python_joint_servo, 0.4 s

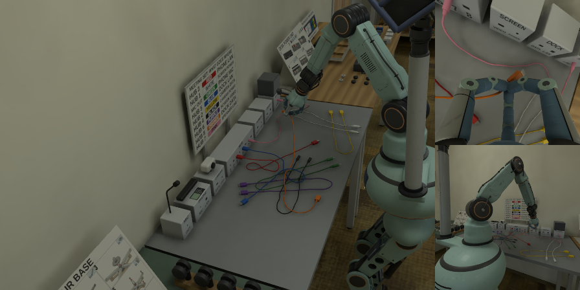R joints 31 33 113 81 11 -10, 495 -261 918, 46 -10 -88, -15 -99 3, 0, tips 0 -7 133, 6 4 129, -8 7 133. Torso joints 303. Base. Camera -65 1486 1977, 40 -73 -55, -90 -42 -9
arm.servo_j([0.536, 0.572, 1.976, 1.413, 0.195, -0.168])
arm.gripper.move(0.000)
arm.move_thumb(0.000, -0.007, 0.133)
arm.move_index(0.006, 0.004, 0.129)
arm.move_middle(-0.008, 0.007, 0.133)
torso.move(0.303)
base.move(0.000, 0.000, 0.000)

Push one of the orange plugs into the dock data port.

arm.servo_j([0.632, 0.798, 1.662, 1.171, 0.349, -0.382])
arm.move_thumb(0.000, 0.003, 0.125)
arm.move_index(-0.001, -0.001, 0.123)
arm.move_middle(0.005, -0.003, 0.122)
